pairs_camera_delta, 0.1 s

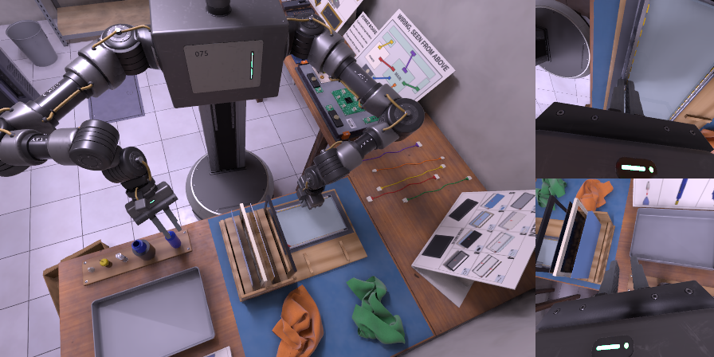R -254 137 736, 36 81 47, -76 55 -36, 22. L 134 91 1033, -13 49 86, 33 84 -42, 5. Base. Camera 977, 8 -47 -88

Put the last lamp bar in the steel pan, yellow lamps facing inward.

R: position x=+0 y=+0 z=+0 | L: position x=-1 y=+1 z=+4 rotation rx=+0.0 ry=-0.2 rz=-0.4 grip=-5 | base forward=+0 left=+0 turn_left=+0.0
